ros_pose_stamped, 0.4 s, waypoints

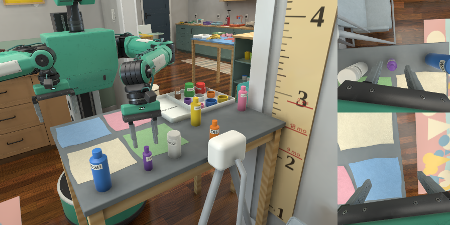R 450 -220 131, 0 0 -100, 0 -100 0, 110. L 791 -39 106, 25 -7 -97, -26 -97 0, 53. Base. Camera 1374 -317 489, -77 49 -41, 55 83 -5
right_pose: {position: {x: 0.4502, y: -0.2202, z: 0.1310}, orientation: {x: -1.000, y: 0.000, z: 0.001, w: 0.000}}
right_gripper: {position: 0.1100}
left_pose: {position: {x: 0.7907, y: -0.0389, z: 0.1065}, orientation: {x: 0.983, y: -0.130, z: 0.130, w: 0.019}}
left_gripper: {position: 0.0526}
base: {forward: 0.0000, left: 0.0000, turn_left: 0.000}

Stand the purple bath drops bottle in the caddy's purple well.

right_pose: {position: {x: 0.4504, y: -0.2200, z: 0.1309}, orientation: {x: -1.000, y: 0.000, z: 0.001, w: 0.000}}
left_pose: {position: {x: 0.7864, y: -0.0369, z: 0.0454}, orientation: {x: 0.983, y: -0.129, z: 0.130, w: 0.019}}
left_gripper: {position: 0.0496}
